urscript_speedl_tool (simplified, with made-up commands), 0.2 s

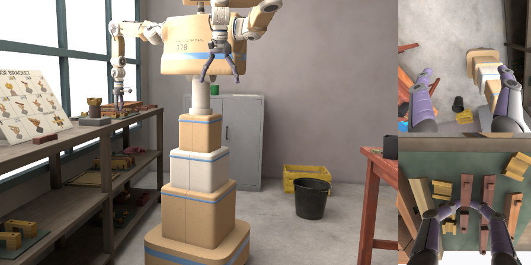R -505 222 2117, 1 100 0, -20 0 -98, 12, tips 0 -13 145, 0 15 146. L 77 12 1306, 0 100 0, -90 0 44, 126, tips 0 75 146, 0 -74 147. Base. Camera 1078, 0 17 99, 100 -1 0

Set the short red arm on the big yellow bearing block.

right: speedl(in_tool([0.002, 0.029, -0.100, 0.00, 0.01, -0.13]), a=5)
right: rq_move(254)
right: set_thumb([0.000, 0.010, -0.010])
right: set_index([0.000, -0.012, -0.013])
left: speedl(in_tool([0.000, 0.000, 0.000, 0.00, 0.00, 0.00]), a=5)
left: rq_move(0)
left: set_thumb([0.000, 0.000, 0.000])
left: set_index([0.000, 0.000, 0.000])
set_base([0.000, 0.000, 0.00])
